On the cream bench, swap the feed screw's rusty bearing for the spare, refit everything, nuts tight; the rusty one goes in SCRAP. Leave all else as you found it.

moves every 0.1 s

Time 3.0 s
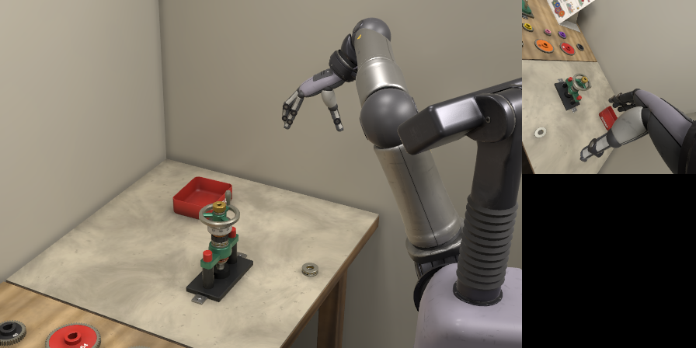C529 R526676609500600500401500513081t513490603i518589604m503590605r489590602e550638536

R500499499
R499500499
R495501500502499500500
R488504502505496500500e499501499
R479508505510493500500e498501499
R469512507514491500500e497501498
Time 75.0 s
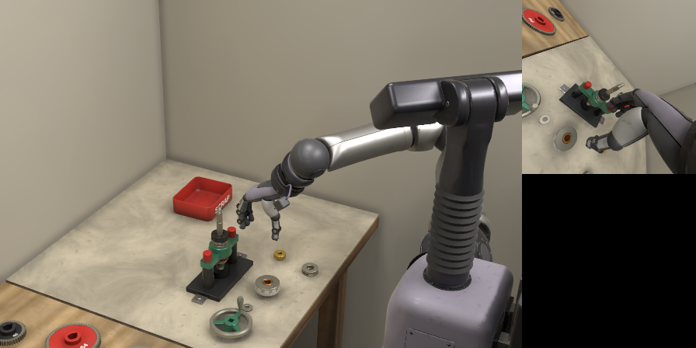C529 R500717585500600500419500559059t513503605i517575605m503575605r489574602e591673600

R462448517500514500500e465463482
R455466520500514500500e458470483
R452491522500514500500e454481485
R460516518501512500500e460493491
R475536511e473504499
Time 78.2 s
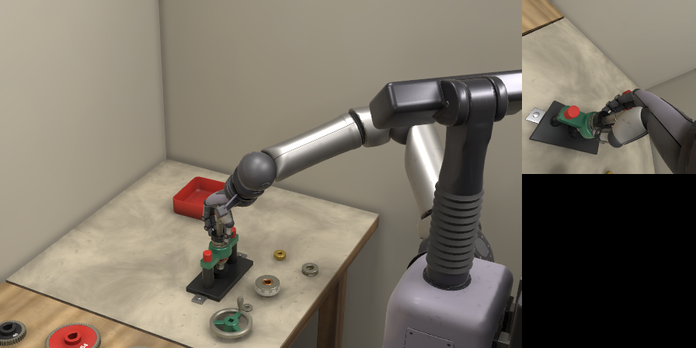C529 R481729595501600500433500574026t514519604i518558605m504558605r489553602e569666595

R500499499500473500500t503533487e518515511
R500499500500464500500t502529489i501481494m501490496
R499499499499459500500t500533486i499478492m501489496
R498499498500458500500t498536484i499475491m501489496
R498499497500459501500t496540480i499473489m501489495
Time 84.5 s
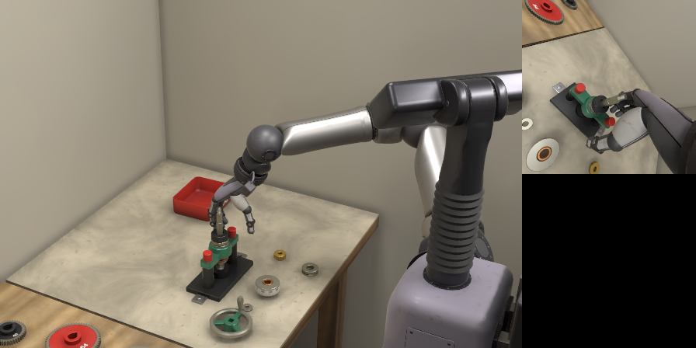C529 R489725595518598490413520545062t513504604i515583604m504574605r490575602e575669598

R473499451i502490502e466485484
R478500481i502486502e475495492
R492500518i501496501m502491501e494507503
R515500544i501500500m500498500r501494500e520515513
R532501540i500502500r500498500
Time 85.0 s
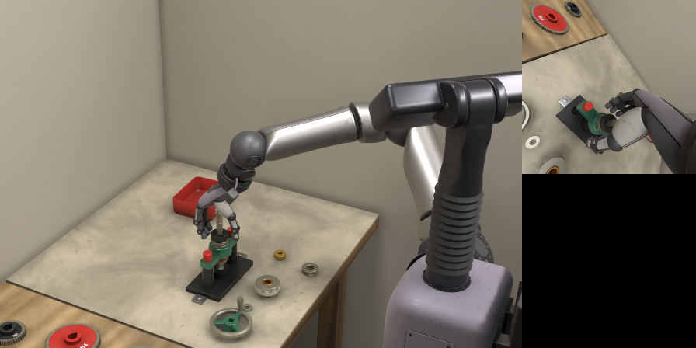C529 R483725592519598490413521544057t513504604i518573606m504573605r489575602e569668596

R525500506
R507498471m500501500r500501500
R484499451
R473499451i502490501e465486485
R477500480i502486502e474497493
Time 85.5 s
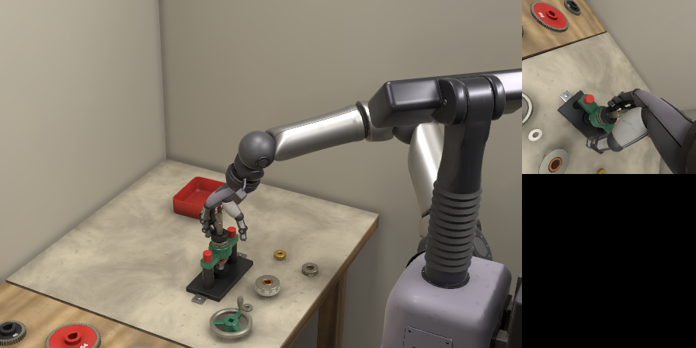C529 R484725588518598491413520545063t513504604i517577605m502582605r487581601e570666595

R487500515i501495500m502491500e489508502
R495500530i501500500m500498500r501494500
R498500522i501502500r500498500
hold
Rr500501500
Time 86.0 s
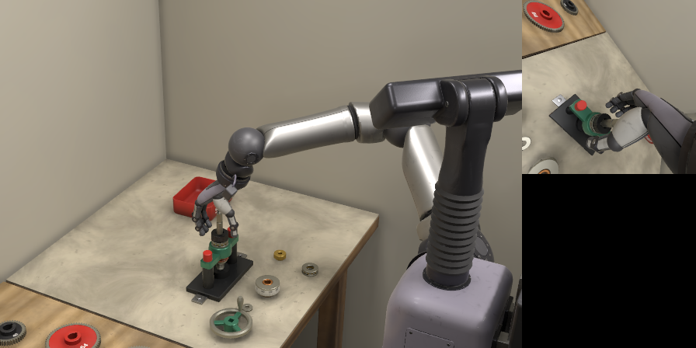C529 R481726593519598490413521544058t513504604i518574605m503574605r489574602e567668596

hold
hold
R512500507
R531500519
R533499509
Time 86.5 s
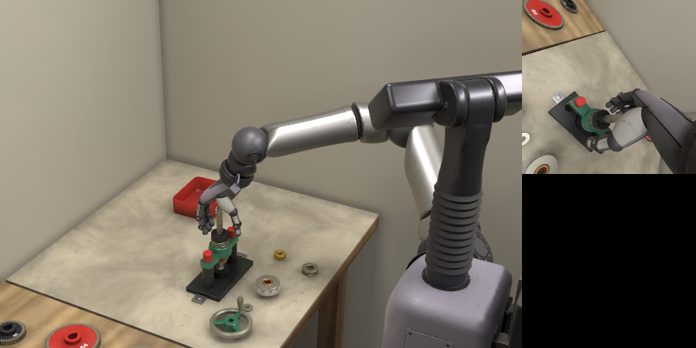C529 R484726595519598491413521544058t513504604i518574605m503574605r489575602e571669597

R518499483
R494499459e487491493
R476500446i501493501
R474500464i503486502
R483500501i501491501m503489500
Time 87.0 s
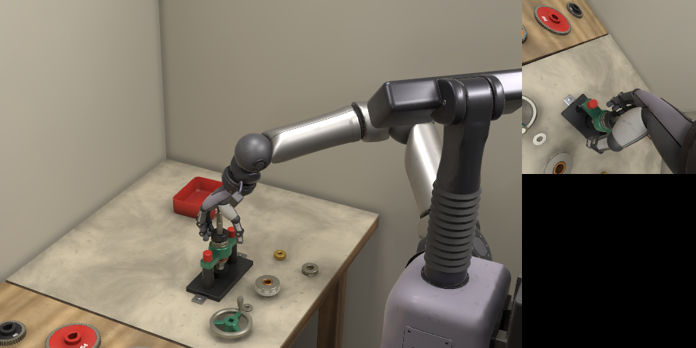C529 R482725585518598491413521545060t513504604i517575605m502578605r488581601e568666595

R504499535i500498500m501496500r502492501
R527500548i500502500m500499500r501497500e532518516
R531501525r500499500
R517499487m500501500r500501500
R494498458
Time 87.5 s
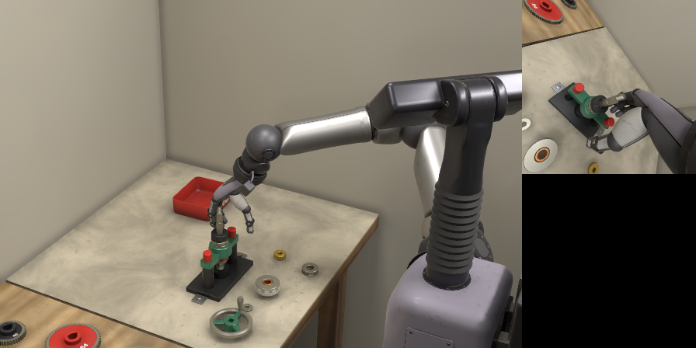C529 R489726596518598490413520545061t513504604i516580605m503574605r490574602e576670598

R476499446i502494501
R473499464i504486502
R483500501m503489501e483503498
R504500534i500498500r502492501e508514510
R527501548i500501500m500499500r500497500e532519517
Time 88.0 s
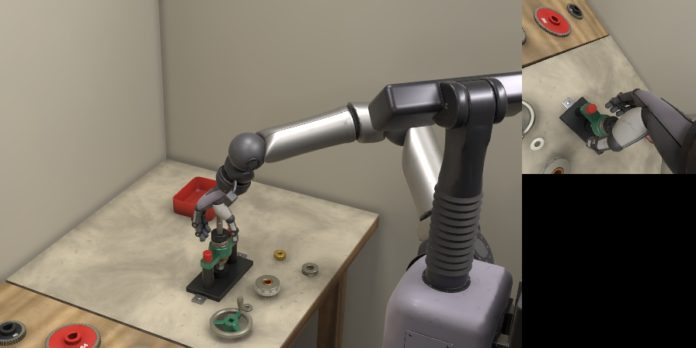C529 R482725589519598491413521544057t513504604i518573605m503574605r490576602e568668596

R531500525i500502500r500499500e533512512
R517499487m500501500e514500502
R494498458r500501500e488489492
R476499446i501494501e468484485
R473499464i502486502
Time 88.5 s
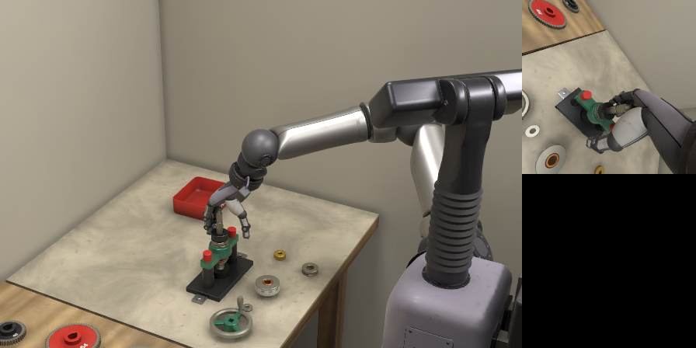C529 R485725590518598491413520546066t513504604i517581604m500584605r489578602e572668596

R483500500i501491501m503489500
R504499534i500498500m501496500r502492501
R527500547i501501500r500497500
R531500525i500502500m500501500r500499500e533513513
R517499487r500501500e514503504
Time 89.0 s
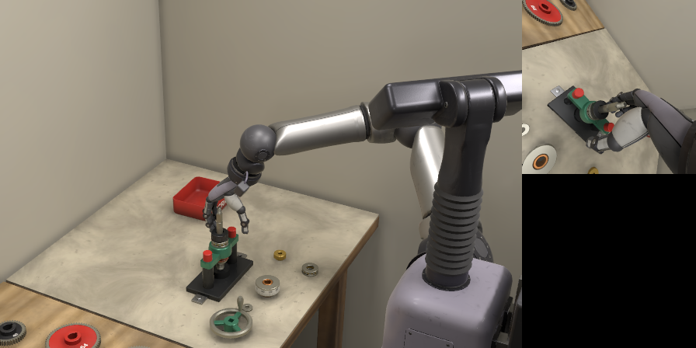C529 R487725597518598490413521544059t513504604i518576605m503574605r490574602e575670598

R494499458r500501500e488491493
R476500446i501494501e468484485
R473500464i503486502e468490488
R483500501i502491501m503489501
R504499534i501498500m501496500r502492501
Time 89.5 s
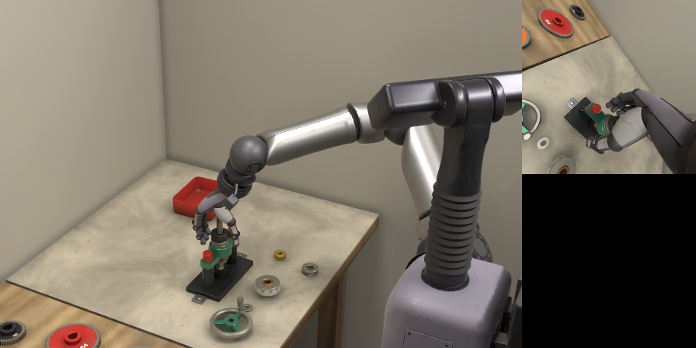C529 R481725585519598491413521545058t513504604i517573605m503575605r489577602e567667595

R528500548i500501500r501497500
R531500524i500502500r500499500
R517499486m500501500r500501500e514501503
R494499458i500499500e487491493
R476499446i501493501e467486486
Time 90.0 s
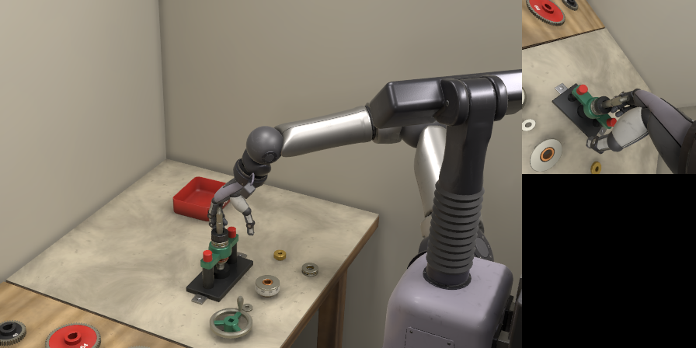C529 R488725593518598491413520545065t513504604i515586603m502577605r490575602e575669598

R473500464i502486502
R482500500i501490501m503489501
R504500534i500498500m501495500r501493500
R528500548i501502500m500499500r500498500
R531500525
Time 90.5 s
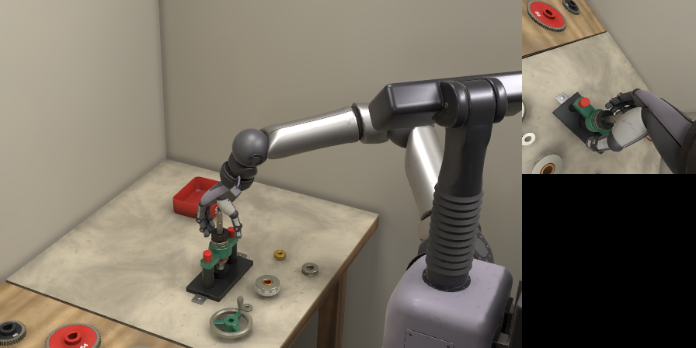C529 R484725594519598490413521544057t513504604i518573605m503574605r490575602e571669597

R517499487e514502503
R494499458i500499500e487492493
R476499446e468486486
R472499463i505487502
R477499494i504484502m505494500
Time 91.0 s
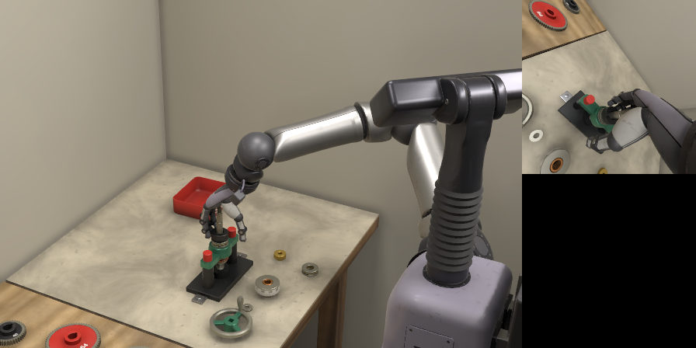C529 R483726587518598491414521546063t513504604i517577605m500582605r486581602e569667596

R489499518i501495500m504491500
R498500526i500501500m501498500
hold
hold
hold
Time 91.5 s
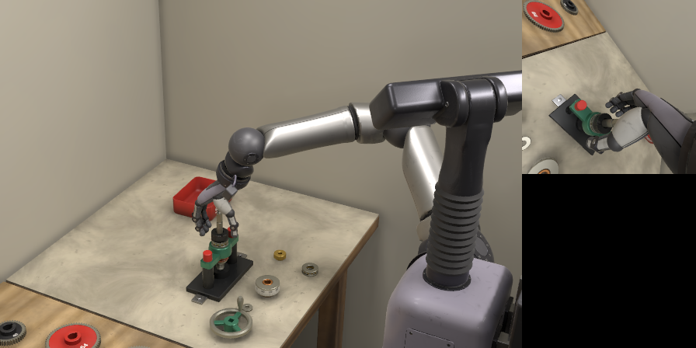C529 R481726593519598490413521544058t513504604i518574605m503574605r490575602e567669596

hold
R500499499
hold
R512499507
R530499518
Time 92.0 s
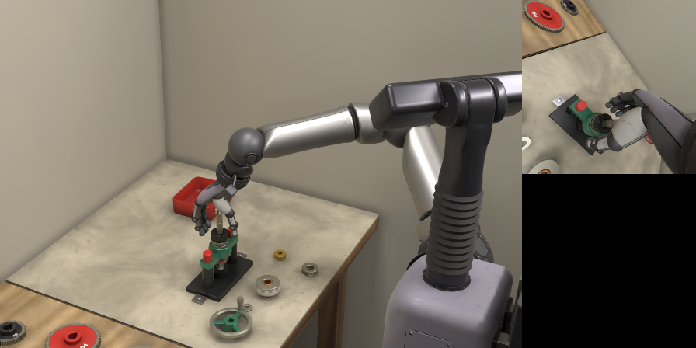C529 R481725593519598490413521544058t513504604i518574605m503574605r490575602e568669596

R533499510e533510511
R518499484e514501503
R495499459e487491493
R476499446e467484485
R472499463i505487502e468490488
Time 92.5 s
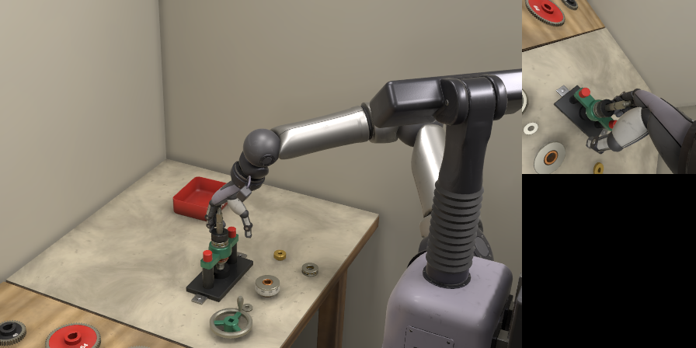C529 R487726591518598491414520547066t513504604i514586603m497578605r488575602e572668597

R477499494i504484503m507496501e481501497
R500499526i501495501m505491501r503494500e507512508
R528500546i500501500m501498500r501497500e534518516
R533501528
R518499489
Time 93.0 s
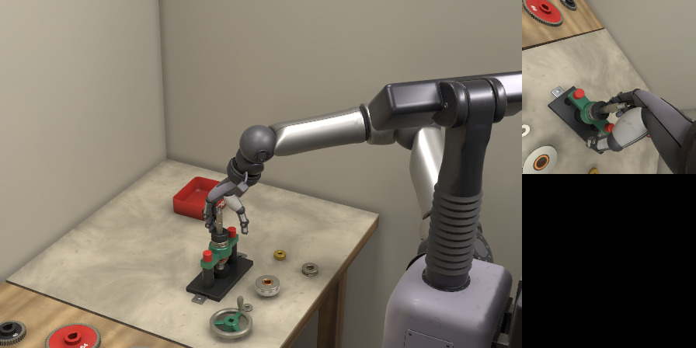C529 R487726597518598490413521545059t513504604i518576605m504574605r489575602e575671599

R494499458
R476499445
R472499463i505487502e468490488
R478499495i503485502m505493500r501501500e481503498
R490499520501498503500i501496500m503492500r503494501
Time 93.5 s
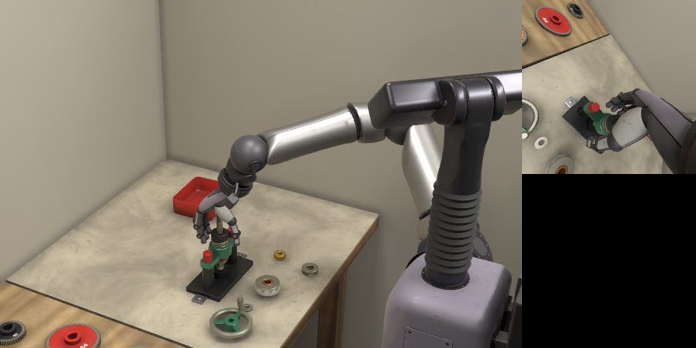C529 R481725586519598491413521545058t513504604i518573605m503576605r488577602e567667595

R500501529504499508500i500501500m501498500r501497500
R504504520506500513500i500503500
R504503507508500515500m500501500
R503501500507500513500
Rr500501500
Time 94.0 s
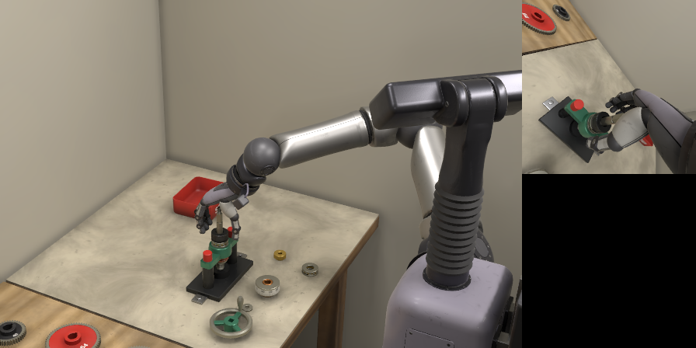C529 R481727594503600499411503546058t513504604i518574605m504574605r489574602e574670598

hold
hold
hold
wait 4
Rt500510500i500491500m500492500r500491500
Rt500513500i500488500m500488500r500487500
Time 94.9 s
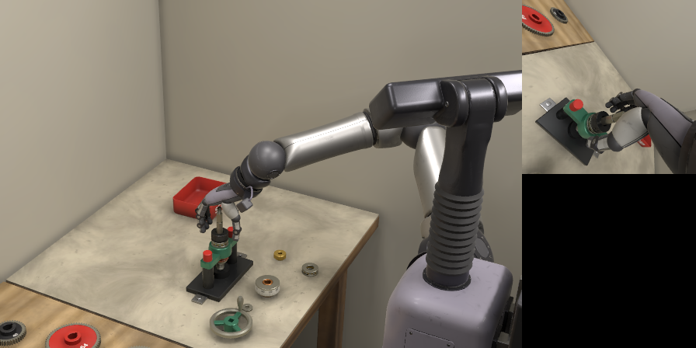C529 R481727594500600500411500546055t513505604i518573605m504573605r489574602e575670599

Rt500513500i500488500m500488500r500488500
Rt500511500i500488500m500488500r500488500
Rt500510500i500495500m500490500r500495500
Rt500504500m500495500r500495500
Rt500502499i500497499m500500499r500496500
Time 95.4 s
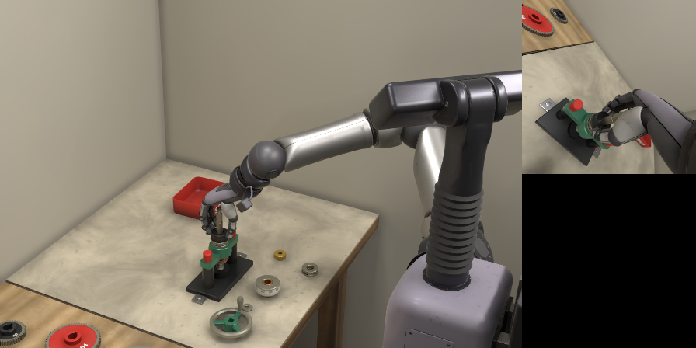C529 R481727594500600500411500546029t513518605i518560606m504560606r489558602e575670599

Rt501511497i499492498m500498498
Rt502519495i499488497m500495498
Rt502519495i499488497m500494498
Rt501517496r500498500
Rt501513497i500490498m500494499
hold
Rm500495499
Rt500513497
R500498499
R500497499
R500496499
R500495499
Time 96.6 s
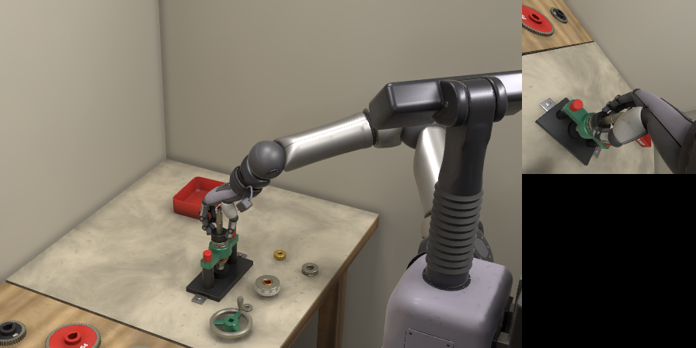C529 R481726594501600500411501546028t513519604i518559606m503560605r489553602e575670599

R500494499t500516496i499489497m500494498
R500493498t500518495i499488497
R500492498t501520494i499487496m501493498
R501489498t501517495i499489497m501494498
R500481499t501513497i499491498m501495499
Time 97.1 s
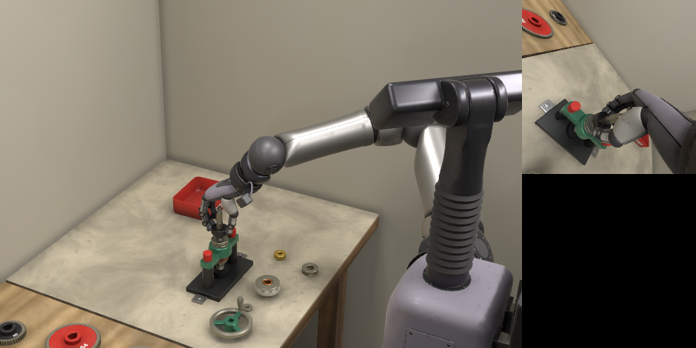C529 R481723594500600500411500546027t512519604i518559605m503559605r489553602e576670598

R500472499t502516496i499490497m500494498
R500467499t502518495i499488497
R500465498t502520495i499487497m500493498e503494497
R500464498t502520494
R497465493500499500500
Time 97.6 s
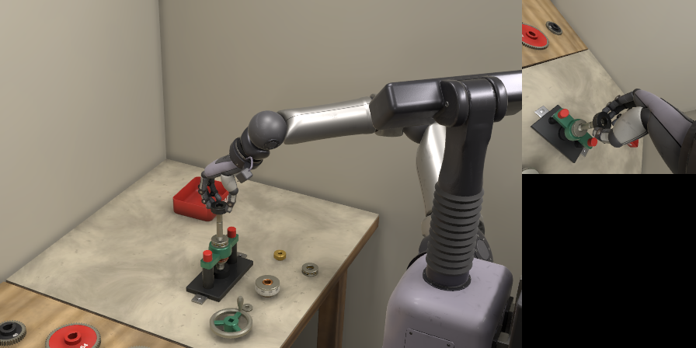C529 R481710594500600500411500546027t512519604i517559606m503559605r489553602e577667597

R493467483500498500500i500487496
R486476469500497500500
R480491454500496500500
R476509446500496500500e470487484
R475527445500496500500e466493485
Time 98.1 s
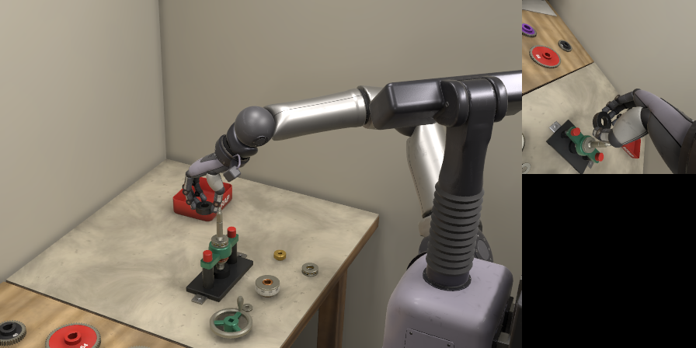C529 R474705579501600500409500541027t512519604i518559605m503560605r489553602e570660591

R478542451500496500500e466499488
R482553458500496500500e467504490
R487560468500495500500t502517496i499488497e470509494
R491564476500495500500t502519495i499487497e472514497
R494563484500496501500
